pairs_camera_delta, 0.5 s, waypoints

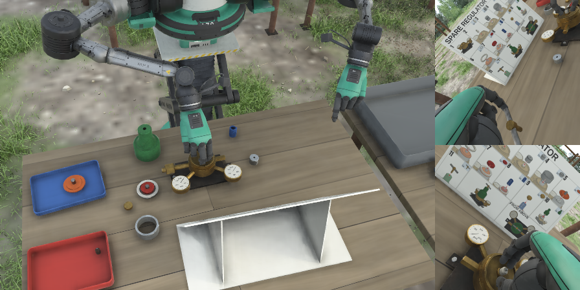R -42 24 1145, -2 67 74, 29 71 -64, 19, tips 15 30 125, 24 64 125, 6 64 125, -10 41 62, -22 40 57. L 349 -106 1205, -4 64 77, 32 -72 61, 43, tips 15 -8 125, 15 -85 125, 6 -45 63, -10 -43 56, -22 -42 51. Base. Camera 982, 4 -64 -76

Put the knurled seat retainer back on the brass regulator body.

R: position x=+7 y=-14 z=-15 grip=+17 thumb thumb_x=+0 thumb_y=-9 thumb_z=+0 index index_x=+0 index_y=+9 index_z=+0 middle middle_x=+0 middle_y=+8 middle_z=+0 ring ring_x=+0 ring_y=-1 ring_z=+4 little little_x=+0 little_y=+0 little_z=+2 | L: position x=+0 y=+0 z=+0 grip=-15 thumb thumb_x=+1 thumb_y=-13 thumb_z=+0 index index_x=+2 index_y=+12 index_z=+0 middle middle_x=+0 middle_y=+0 middle_z=+0 ring ring_x=+0 ring_y=+0 ring_z=+0 little little_x=+1 little_y=+1 little_z=+0 | base forward=+0 left=+0 turn_left=+0.0
